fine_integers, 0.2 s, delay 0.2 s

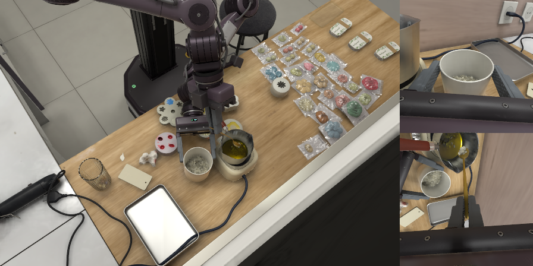R 623 -258 245, 52 -17 -84, 85 17 49, 6. L 612 -299 80, 84 -51 -18, -51 -86 0, 83. Camera 854 -518 937, -32 29 -90, 60 80 4
62328,-25836,24534,17149,19408,3014,594,61220,-29928,7972,20993,-5822,17582,8349

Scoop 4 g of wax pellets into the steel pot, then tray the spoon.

60897,-22819,24445,14176,17879,1228,41,61155,-29911,8028,20988,-5822,17585,9649
